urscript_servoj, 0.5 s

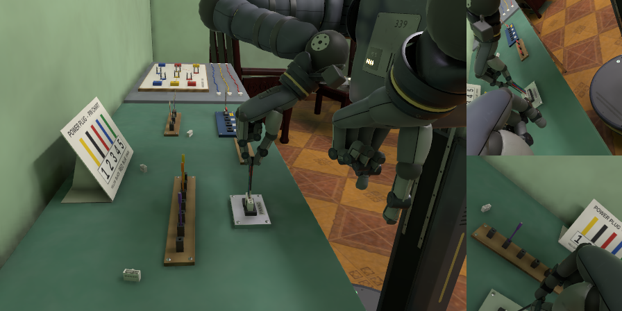R joints 91 5 -102 124 51 -104 127, 390 46 123, 8 1 -100, 99 -14 8, 0, tips 15 40 125, 17 56 126, 7 45 63, -10 42 57, -22 42 52. L joints 21 95 -19 122 130 -76 -73, 331 315 192, 1 0 -100, 14 99 0, 35, tips 15 -12 125, 15 -81 126, 6 -43 74, -10 -40 66, -21 -39 60. Torso joints 643. Base. Camera 574 617 383, -23 -89 -39, -97 23 3
servoj([1.5948, 0.0815, -1.7737, 2.1560, 0.8925, -1.8176, 2.2080]) # right
rq_move(255) # right
set_thumb([0.015, 0.040, 0.125]) # right
set_index([0.017, 0.056, 0.126]) # right
set_middle([0.007, 0.045, 0.063]) # right
set_ring([-0.010, 0.042, 0.057]) # right
set_little([-0.022, 0.042, 0.052]) # right
servoj([0.3630, 1.6591, -0.3320, 2.1245, 2.2663, -1.3235, -1.2693]) # left
rq_move(161) # left
set_thumb([0.015, -0.012, 0.125]) # left
set_index([0.015, -0.081, 0.126]) # left
set_middle([0.006, -0.043, 0.074]) # left
set_ring([-0.010, -0.040, 0.066]) # left
set_little([-0.021, -0.039, 0.060]) # left
set_torso([0.643])
set_base([0.000, 0.000, 0.0000])

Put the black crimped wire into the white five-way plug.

servoj([1.5915, 0.0775, -1.7780, 2.1511, 0.8949, -1.8204, 2.2046]) # right
set_thumb([0.016, 0.049, 0.122]) # right
set_index([0.018, 0.047, 0.123]) # right
set_middle([0.006, 0.045, 0.063]) # right
set_ring([-0.011, 0.043, 0.056]) # right
set_little([-0.022, 0.042, 0.051]) # right
servoj([0.3635, 1.6602, -0.3322, 2.1242, 2.2678, -1.3229, -1.2705]) # left
rq_move(160) # left
set_index([0.015, -0.082, 0.126]) # left
set_little([-0.022, -0.039, 0.060]) # left
set_base([0.000, 0.000, 0.0002])
